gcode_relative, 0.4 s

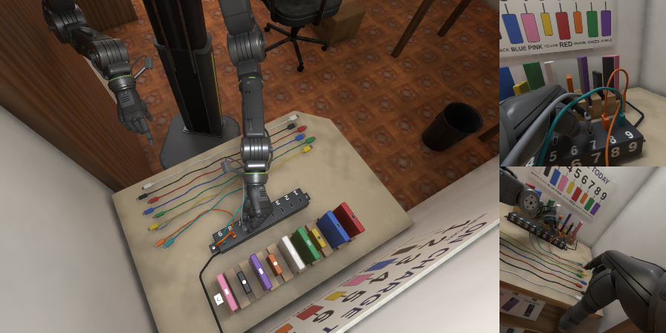R 408 81 142, 18 24 -96, 88 39 26, 60, tips 13 -11 103, 13 88 104, 5 36 63, -9 33 56, -18 33 50. L 612 377 67, 61 -29 -74, -68 -67 -30, 3, tips 13 -30 105, 13 -53 107, 6 -38 53, -8 -36 47, -18 -35 43. Base. Camera 763 405 759, -42 -6 -90, -16 99 1

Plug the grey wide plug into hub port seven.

T1 G91 G1 X-0.4 Y0.0 Z0.1 A0.0 B0.0 C0.0 S60.3
T2 G91 G1 X0.0 Y-0.1 Z0.4 A0.0 B0.0 C0.0 S0.0
T2 M100 (thumb) -0.2 5.3 2.1
T2 M100 (index) -0.3 -4.9 1.9
T2 M100 (middle) 0.1 1.0 1.7
T2 M100 (ring) 0.1 1.4 1.6
T2 M100 (little) 0.7 1.3 2.1
